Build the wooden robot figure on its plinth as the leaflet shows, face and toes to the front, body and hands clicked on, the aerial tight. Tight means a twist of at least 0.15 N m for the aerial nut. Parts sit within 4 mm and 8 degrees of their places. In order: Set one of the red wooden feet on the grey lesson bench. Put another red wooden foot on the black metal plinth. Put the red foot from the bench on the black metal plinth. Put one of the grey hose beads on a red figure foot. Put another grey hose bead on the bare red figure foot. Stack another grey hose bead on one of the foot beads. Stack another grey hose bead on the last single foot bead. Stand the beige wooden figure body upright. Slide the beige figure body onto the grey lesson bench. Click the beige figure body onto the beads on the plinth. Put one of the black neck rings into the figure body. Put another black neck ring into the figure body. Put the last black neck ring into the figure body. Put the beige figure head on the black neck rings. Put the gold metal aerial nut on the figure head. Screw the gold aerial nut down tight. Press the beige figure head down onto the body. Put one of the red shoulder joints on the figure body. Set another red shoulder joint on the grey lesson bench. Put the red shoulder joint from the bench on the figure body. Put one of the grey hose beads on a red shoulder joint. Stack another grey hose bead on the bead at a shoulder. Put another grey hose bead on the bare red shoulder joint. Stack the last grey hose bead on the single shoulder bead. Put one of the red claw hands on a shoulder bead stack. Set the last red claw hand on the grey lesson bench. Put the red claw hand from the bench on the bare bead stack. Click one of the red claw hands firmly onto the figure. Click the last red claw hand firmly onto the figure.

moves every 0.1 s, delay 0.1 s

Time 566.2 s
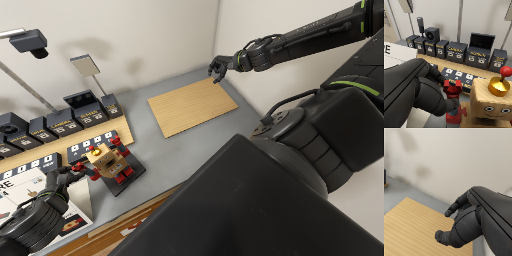C557 R522598375462592500459483590016t512519604i512560605m506537562r492533555l482533550e594517315 L414619291522577560594500465007t513474604i513445605m505463556r492465550l482466545e386571195 E457557

Lt500499500i500501500
Lt500501500i500499500
Lt500501500i500498500
Lt500502500i500498500
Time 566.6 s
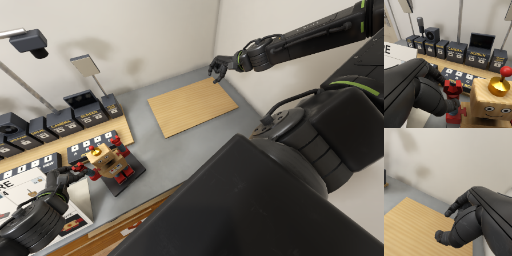C557 R522598375462592500459483590016t512519604i512560605m506537562r492533555l482533550e594517315 L414619291522577560594500465009t513475604i513444605m505463556r492465550l482466545e386571194 E457557

Lt500502500i500497500
Lt500504500m500500501r500500501l500500501
Lt500504500m500500504r500501502
Lm500500505r500502503l500500502
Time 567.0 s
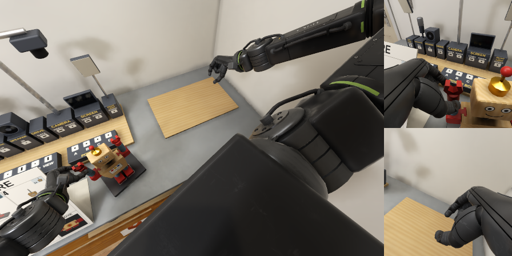C557 R522598375462592500459483590016t512519604i512560605m506537562r492533555l482533550e594517315 L414619291522577560594500465014t513478604i513441605m505463556r492465550l482466545e386571195 E457557

Lt500502500m500500504r500502503l501502503
L501498499m500500503
L501492499r500499503l501501502
L500483499r500500501
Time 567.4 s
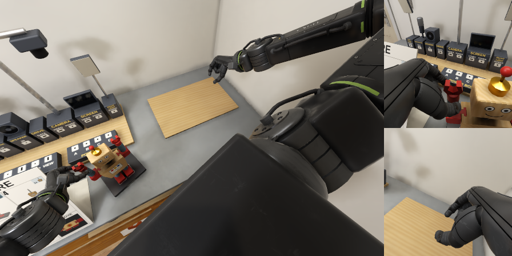C557 R522598375462592500459483590016t512519604i512560605m506537562r492533555l482533550e594517315 L414619291522577560594500465016t513481604i513440605m505464562r492467553l482467548e386571195 E457557

L500472499r500499501l500500501
L500465499r500500501l500500501e495483499
L500466498e496483500
L500471498e496484500
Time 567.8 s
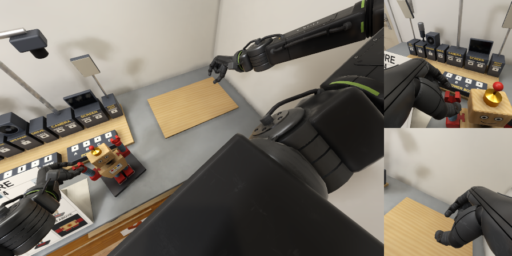C557 R522598375462592500459483590016t512519604i512560605m506537562r492533555l482533550e594517315 L414610291522577560594500465016t513481604i513440605m505464562r492467555l482467550e385568194 E457557

L500482499
hold
hold
hold
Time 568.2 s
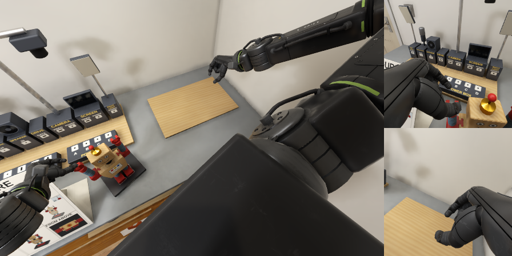C557 R522598375462592500459483590016t512519604i512560605m506537562r492533555l482533550e594517315 L414604291522577560594500465016t513481604i513440605m505464562r492467556l482467550e384564194 E457557

hold
L500489498
L500479498
L500471498
L501472499
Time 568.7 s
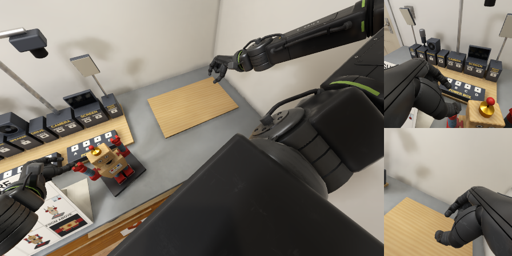C557 R522598375462592500459483590016t512519604i512560605m506537562r492533555l482533550e594517315 L414601291522577560594500465016t513481604i513440605m505464562r492467556l482467550e384563194 E457557

L500480499
L500489499
hold
hold
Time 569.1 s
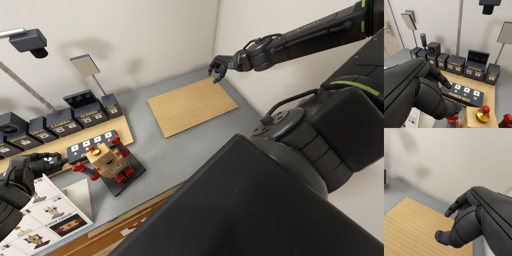C557 R522598375462592500459483590016t512519604i512560605m506537562r492533555l482533550e594517315 L414594291522577560594500465016t513481604i513440605m505464562r492467556l482467550e384560194 E457557

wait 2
Lt513496501i500490500m500500505r500500501
Lt534479494i501473497m498491527r499499515l500501503
Lt542462481i504455488m497455543r497481539l497494524
Lt529450467i508453478m498418523r494438539l489465537
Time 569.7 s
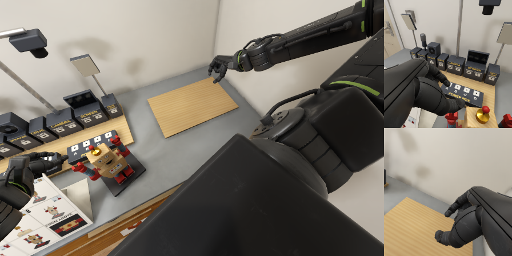C557 R522598375462592500459483590016t512519604i512560605m506537562r492533555l482533550e594517315 L414594291522577560594500465017t528476605i513429605m505464572r492467560l482468551e384560194 E457557

Lt501449462i507471483m500419494r494416510l483435519
Lt491467474i505488491r496433487l486440499
Lt492485488i503494494m501485489l494465486
Lt494495498i502495495m501495495r500491492l500488491
